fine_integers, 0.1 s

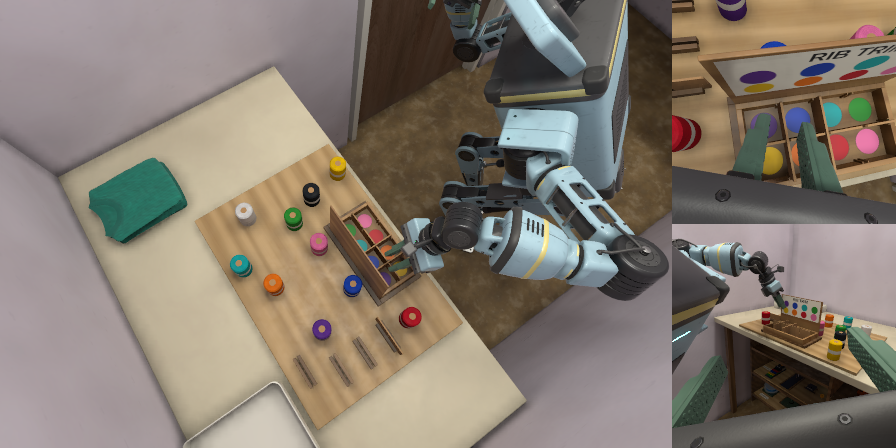R 371 -61 243, -12 99 3, 95 11 28, 110. L 288 598 142, 44 31 -84, 57 -82 0, 26. Base. Camera 336 867 1051, 11 -31 -94, -93 -38 1
37143,-6083,24278,-9454,-14335,-13455,11000,28823,59797,14177,-27304,-8522,-7996,2600,0,0,0

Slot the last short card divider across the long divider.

37138,-6100,24291,-9456,-14338,-13458,11000,27019,61008,14878,-28244,-6435,-8276,2600,-7,0,1
